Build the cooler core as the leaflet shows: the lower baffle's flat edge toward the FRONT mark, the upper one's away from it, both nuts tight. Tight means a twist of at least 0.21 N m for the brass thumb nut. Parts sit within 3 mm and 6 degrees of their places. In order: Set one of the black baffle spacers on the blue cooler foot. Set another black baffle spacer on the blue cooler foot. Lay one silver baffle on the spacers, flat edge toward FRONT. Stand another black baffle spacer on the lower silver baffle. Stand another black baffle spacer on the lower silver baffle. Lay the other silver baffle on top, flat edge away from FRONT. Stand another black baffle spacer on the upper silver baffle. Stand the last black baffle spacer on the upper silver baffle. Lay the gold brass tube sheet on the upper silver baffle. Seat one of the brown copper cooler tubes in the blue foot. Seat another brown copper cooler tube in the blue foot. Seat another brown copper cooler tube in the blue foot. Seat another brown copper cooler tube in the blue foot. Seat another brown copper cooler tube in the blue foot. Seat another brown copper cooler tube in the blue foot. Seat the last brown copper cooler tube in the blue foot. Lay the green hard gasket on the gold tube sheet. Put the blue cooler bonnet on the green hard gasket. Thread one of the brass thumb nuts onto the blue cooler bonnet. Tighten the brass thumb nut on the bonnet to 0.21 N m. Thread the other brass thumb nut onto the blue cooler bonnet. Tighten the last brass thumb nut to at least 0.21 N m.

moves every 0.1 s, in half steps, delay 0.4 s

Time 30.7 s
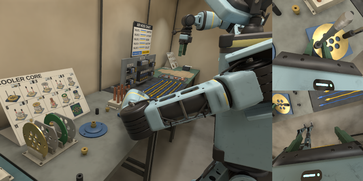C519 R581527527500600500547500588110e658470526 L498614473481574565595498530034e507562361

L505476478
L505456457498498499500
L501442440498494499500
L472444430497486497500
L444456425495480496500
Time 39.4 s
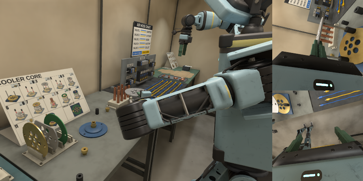C519 R581527527500600500547500588110e658470526 L511581474470499595501600501003e504557352

hold
L500518500
L500538500
L500560500
L500574500e520536510
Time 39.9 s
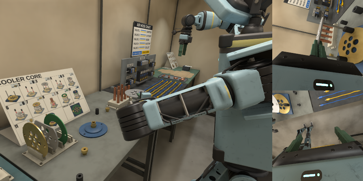C519 R581527527500600500547500588110e658470526 L511583474470499595501600501003e505558353

L500580500
L500576500
L501554498
L501528498
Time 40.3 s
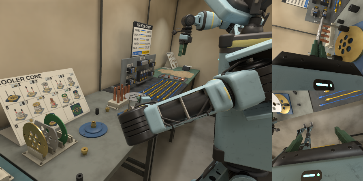C519 R581527527500600500547500588110e658470526 L511591474470499595501600501003e507563353

L500510500
hold
hold
hold
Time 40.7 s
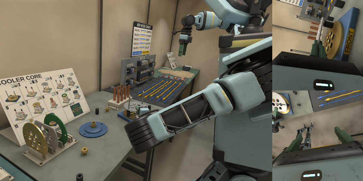C519 R581527527500600500547500588110e658470526 L511606474470499595501600501003e512570355

L500498500500500500531
hold
hold
hold
hold
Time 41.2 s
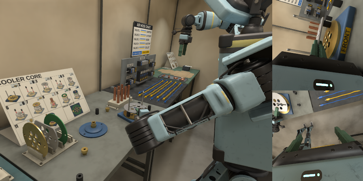C519 R581527527500600500547500588110e658470526 L511607474470499595501600501003e512571356

hold
L503500493
L506500481
L512498460
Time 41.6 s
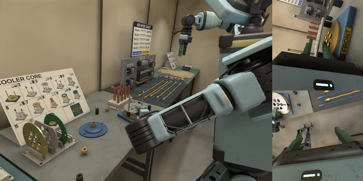C519 R581527527500600500547500588110e658470526 L511607474470499595501600501034e512571356

L520492437e493488448
L518468440
L508434464
L503410488e477458473
L501404498e474450485
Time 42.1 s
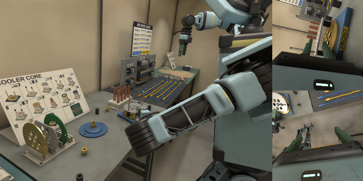C519 R581527527500600500547500588110e658470526 L512607470470499595501600501034e512571351

L499404502e476448490
L499402502e477448493
L500406500e478448495
L500410500e480448496
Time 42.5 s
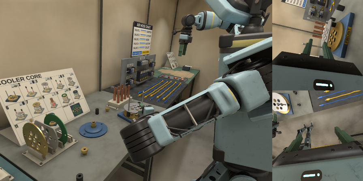C519 R581527527500600500547500588110e658470526 L515595461470499595501600501034e508564342

L499422502e484452498
L500446500
L500472500
L500488500
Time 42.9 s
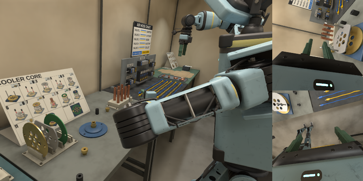C519 R581527527500600500547500588110e658470527 L515574461470500595501600501034e503552340

hold
hold
hold
B503498500
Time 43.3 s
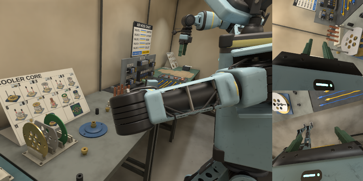C519 R581527527500600500547500588110e658470526 L515562461470499595501600501034e501545340

B513493500
B526486500
B538479501
B547474501
B550473501
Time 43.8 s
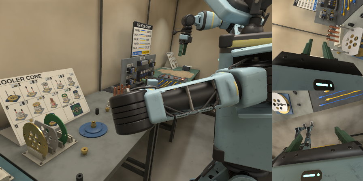C519 R581527527500600500547500588110e658470527 L515561461470499595501600501034e501545340

B549473501
B543477501
B533482501
L502498496 B521489500
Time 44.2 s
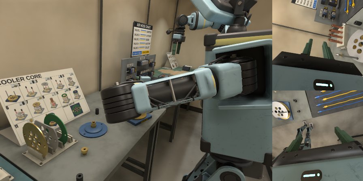C519 R571527541500600500546500589110e648470541 L505561475470499595501600501034e491545354

hold
hold
hold
hold
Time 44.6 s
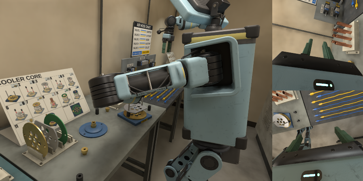C519 R558527560500600499546500589110e636470559 L493562494470499595501600501034e479545372

hold
hold
hold
hold
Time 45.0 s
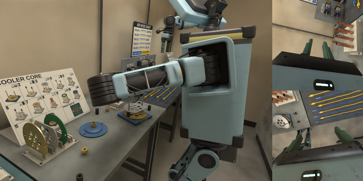C519 R558526560500600500546500589110e635470561 L492561494470499595500600501034e478545373

hold
hold
hold
L496500500501498498500
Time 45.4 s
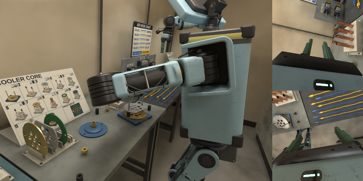C519 R558527561500600500546500589110e635470561 L492561495470499595501600501034e478545373

L488500504500494494500
L475504509501490487500e504514506
L462506513502486479500e508526508
L451510514503480473500e509532510
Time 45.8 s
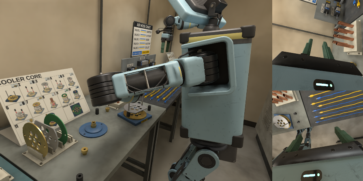C519 R558527561500600500546500589110e635470561 L492561495470499595501600501034e478545373

L439516512505476467500e509536515
L432522509505472461500e514540514
L427530504504468454500e517546516
L423538498504466448500e522550515
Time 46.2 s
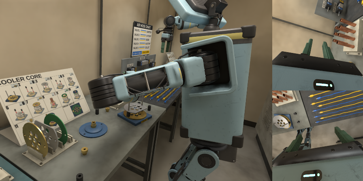C519 R558527561500600500546500589110e635470561 L487562497463501593510599502034e479547375

L424554490506464444500e524554514
L428562481505464440500e527554513
L436570476507464436500e532554511
L448578470507464436500e533552509
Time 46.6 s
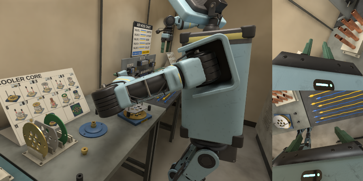C519 R558527561500600500546500589110e635470561 L472566499447512584537592510034e482556378

L461582464506466438500e536548508
L472586463506468438500e536546506
L482578465506472444500e533540505
L492574466504476448500e531536504
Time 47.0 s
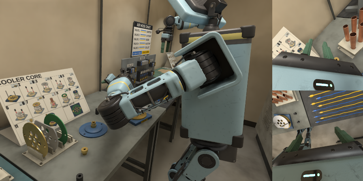C519 R558527561500600500546500589110e635470561 L456580495437536569569566528034e488568380

L498562469506480455500e528530501
L502548475506484464500e523522501
L505538483504488474500e517518501
L503524488502492484500e510510502
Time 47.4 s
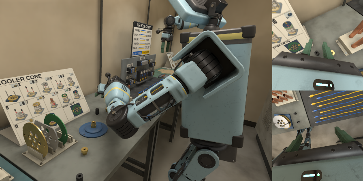C519 R558527561500600500546500589110e635470561 L449598487445561557582528549034e495578382

L502512494501496492500
hold
hold
hold
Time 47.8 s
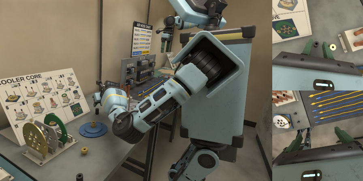C519 R558527561500600500546500589110e635470561 L449609482458573554580502560034e500583382

L499502502
L492522508497500501500
L488542514
L487546516
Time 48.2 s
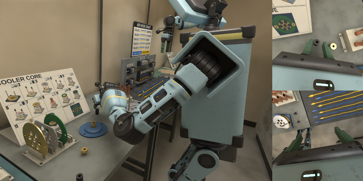C519 R558527561500600500546500589110e635470561 L450611481459574554579499561034e501584382

L488540513
L493526506
hold
hold
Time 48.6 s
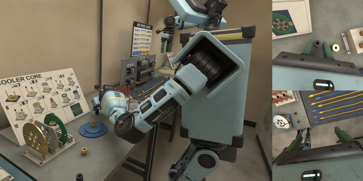C519 R558527561500600500546500589110e635470561 L448617483459574553579500561034e502584384

hold
L500500500500500500477
hold
hold
hold
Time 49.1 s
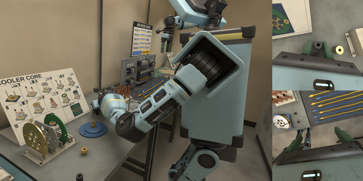C519 R558527561500600500546500589110e635470561 L447621484459574553579500561034e503585386

L500498500
L500484500
L502466501500502500500
L510438502500506500500
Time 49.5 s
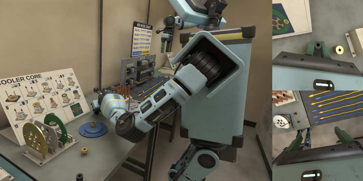C519 R558527561500600500546500589110e635470561 L447621484459574553579500561020e503585386

L522412505500510500500
L530398506500512500500
L536398506500514500500
L544400508500518500500
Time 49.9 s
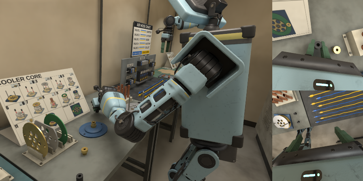C519 R558527561500600500546500589110e635470561 L447616485460574553580500560020e502584386

L550402510498522499500
L565412511499528497500
L579424513501534498500
L587444514500536500500
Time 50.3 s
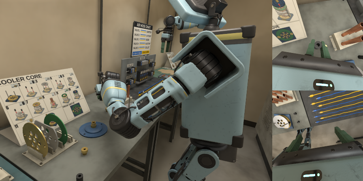C519 R558527561500600500546500589110e635470561 L454594486464574557585500553020e497580385

L591462516500538500500
L595482515501540498500
L593494515501538498500
L594498513500538500500
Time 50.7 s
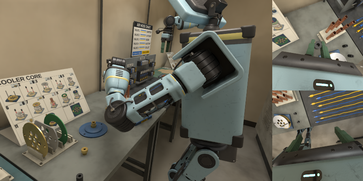C519 R558527561500600500546500589110e635470561 L469576488478574563594500533020e492574387

L592498512500540500500
L592500512500540500500
L592500512500538500500
L591504511500536500500
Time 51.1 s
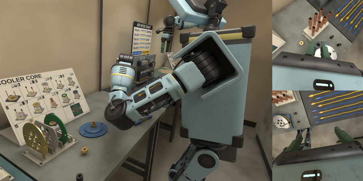C519 R558527561500600500546500589110e635470561 L489573491496574567600500505020e492573389

L581508508501534498500
L556516506499524497500
L529522503498512499500
L511516500
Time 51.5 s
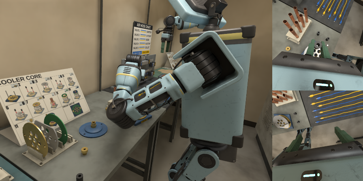C519 R558527561500600500546500589110e635470561 L509573494515574566597501476020e493574393

L503506499
L500500500
hold
hold
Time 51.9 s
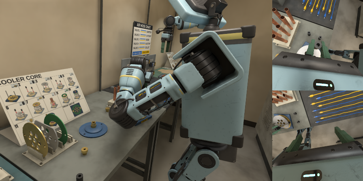C519 R558527561500600500546500589110e635470561 L520576495525574562592500462020e495576397

L501506503
L501510503
L502512501
L502512501
L500512500
L500512500
